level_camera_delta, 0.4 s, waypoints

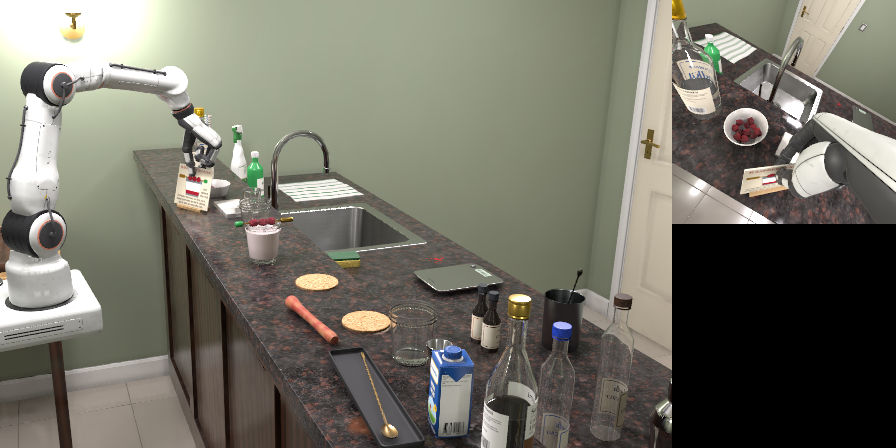R -429 528 2250, -28 96 7, 89 23 38, 0, tips 18 62 175, 27 78 178, 8 62 95, -14 58 85, -30 58 77. Base. Camera 647, 0 29 96, 100 -1 0

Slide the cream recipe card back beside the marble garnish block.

R500500500500500500501t506514495i499485494m502502495r499503495l500501496
